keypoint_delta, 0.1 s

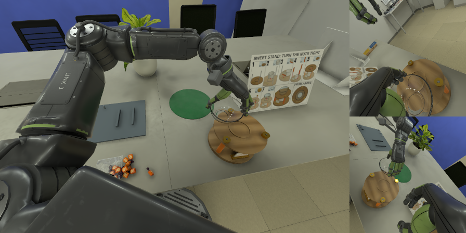R 437 168 190, 1 100 -3, -63 3 77, 36, tips 15 21 125, 23 72 125, 6 73 125, -10 40 66, -22 39 60. L 188 310 288, 0 100 0, -98 0 22, 96, tips 15 20 119, 22 -112 122, 4 -107 125, -12 -104 122, -28 -102 104. Base. Head 20 50. Camera 512, 0 77 64, 100 0 0

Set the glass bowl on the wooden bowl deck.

R500500500503500496497500503t500500500i500500500m500500500r500500499l500500500 L554506485509501520495500478t498492502i499515505m500504500r500503501l500500500 B500500500
